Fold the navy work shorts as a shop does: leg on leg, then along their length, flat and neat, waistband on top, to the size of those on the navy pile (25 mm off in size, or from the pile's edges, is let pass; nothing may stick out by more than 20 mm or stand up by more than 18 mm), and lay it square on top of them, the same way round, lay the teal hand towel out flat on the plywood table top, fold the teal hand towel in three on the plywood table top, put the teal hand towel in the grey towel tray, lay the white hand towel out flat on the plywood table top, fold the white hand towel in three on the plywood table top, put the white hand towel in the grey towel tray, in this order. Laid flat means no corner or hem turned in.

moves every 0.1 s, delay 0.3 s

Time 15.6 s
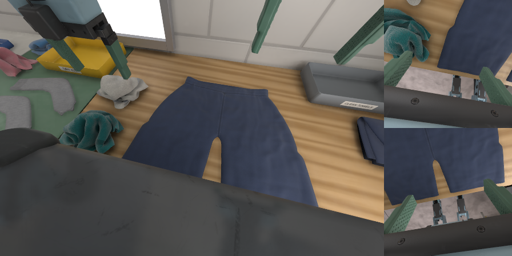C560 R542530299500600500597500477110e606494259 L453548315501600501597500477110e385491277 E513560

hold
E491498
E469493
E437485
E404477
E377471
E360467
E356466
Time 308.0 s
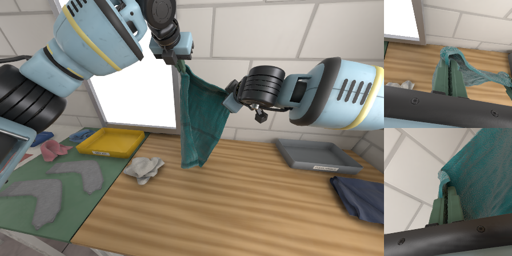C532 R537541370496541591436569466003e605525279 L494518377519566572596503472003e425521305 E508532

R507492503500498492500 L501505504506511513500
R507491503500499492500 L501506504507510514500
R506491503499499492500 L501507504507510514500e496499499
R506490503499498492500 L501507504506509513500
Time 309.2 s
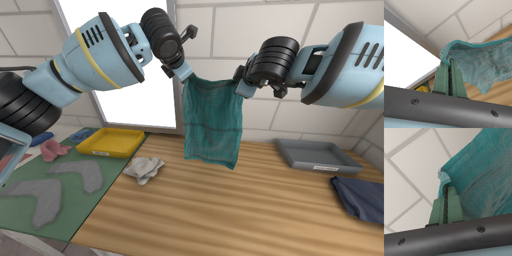C532 R545530374504541591465586463003e604516275 L495525382518555582556563446003e421523305 E508532

R505495503500498493500 L503500504506508514500
R505496503500498493500 L503499503507508515500
R505497503499497493500 L503500503507508515500
R504497503499497493500 L503500504506508514500e500495498
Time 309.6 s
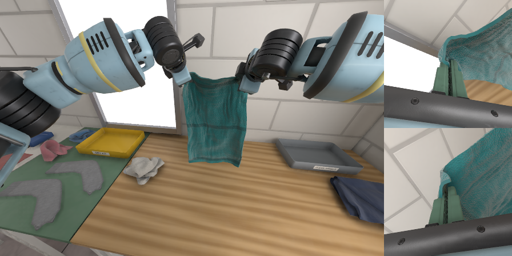C532 R548527376505542591475589461003e603514275 L497526383517550585535577447003e421523305 E508532

R504497503499498493500 L504500504506508514500e499494497
R504498503500498493500 L503500503506508514500
R503500503500498494500 L503501502505507511500
R502500502500498496500 L502499502504504508500
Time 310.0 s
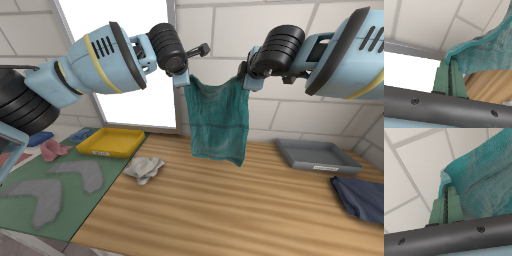C532 R550526377506542591486590459003e602513275 L498526385517546587511587452003e421522305 E508532

R501499501 L501499501502502504500
hold
hold
hold
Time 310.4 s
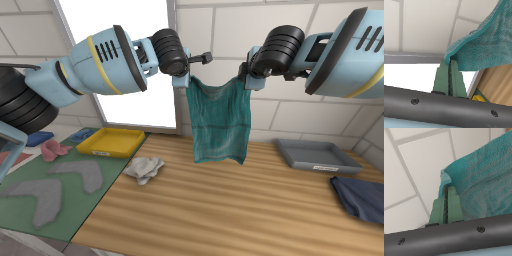C532 R551526378507542591493591459003e602513275 L499526386518542589495591458003e422521305 E508532

hold
hold
hold
hold
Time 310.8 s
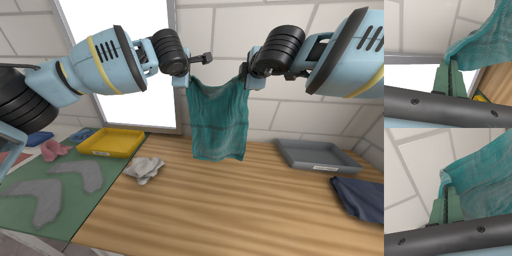C532 R551526378507542591494591459003e602513274 L499526386518542589494591458003e422521305 E508532

hold
hold
hold
hold
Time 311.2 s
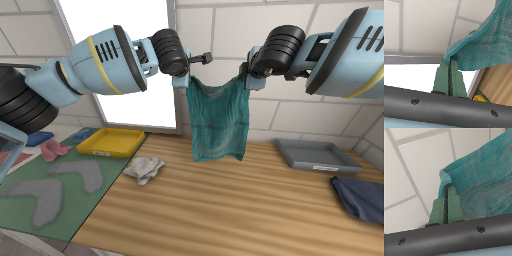C532 R551526378507542591494591459003e602513275 L499526386518542589494591458003e422521305 E508532

hold
hold
hold
hold
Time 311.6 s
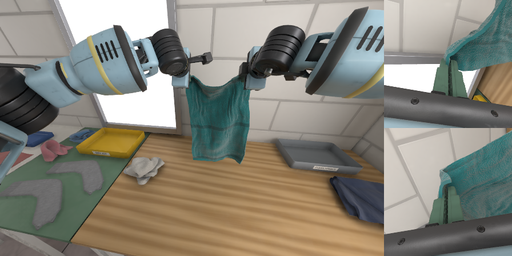C532 R551526378507542591494591459003e602513274 L499526386518542589494591458003e422521305 E508532

hold
hold
hold
hold
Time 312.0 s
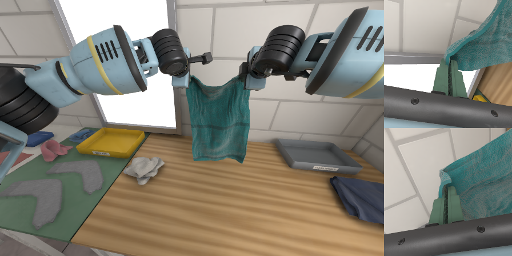C532 R551526378507542591494591459003e602513274 L499526386518542589494591458003e422521305 E508532

hold
hold
hold
hold
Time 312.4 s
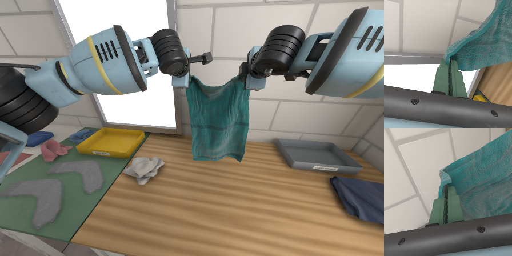C532 R551526378507542591494591459003e602513275 L499526386518542589494591458003e422521305 E508532

hold
hold
hold
hold
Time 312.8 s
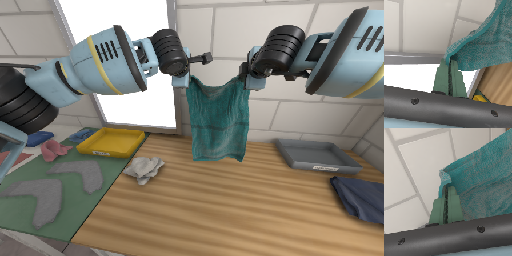C532 R551526378507542591494591459003e602513275 L499526386518542589494591458003e422521305 E508532

hold
hold
hold
hold
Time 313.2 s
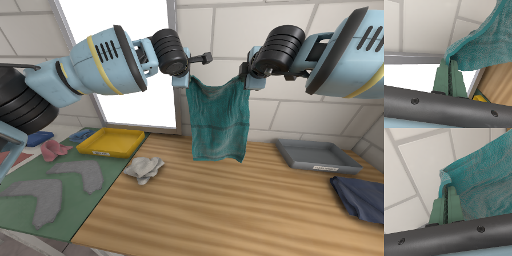C532 R551526378507542591494591459003e602513275 L499526386518542589494591458003e422521305 E508532

hold
hold
hold
hold
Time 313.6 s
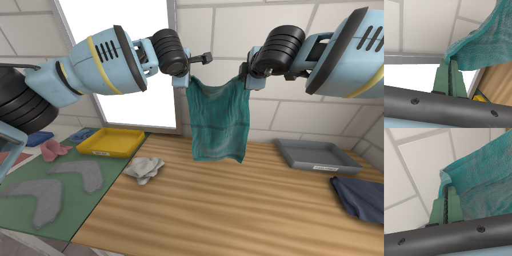C532 R551526378507542591494591459003e602513275 L499526386518542589494591458003e422521305 E508532

hold
hold
hold
hold
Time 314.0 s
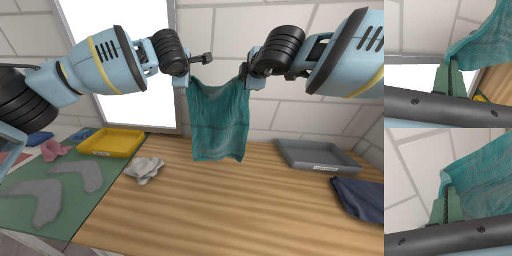C532 R551526378507542591494591459003e602513275 L499526386518542589494591458003e422521305 E508532

hold
hold
R501500506501501499500 L500500506501500501500
R503500513502501498500 L500500513503499501500
R505501520504501498500 L501501521505499500500
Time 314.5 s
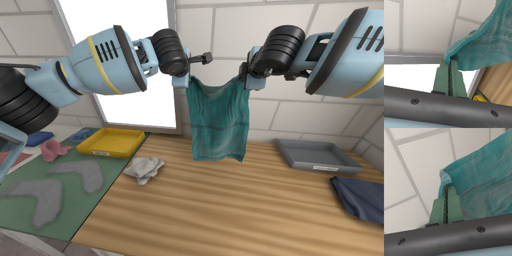C532 R551526378507542591494591459003e602513275 L499526386518542589494591458003e422521305 E508532

R507501524505502498500 L502501525506499500500
R506501526506502498500 L502502526506498500500
R506501526506502498500 L501501526507498500500
R506502525506502498500 L502502526507498500500
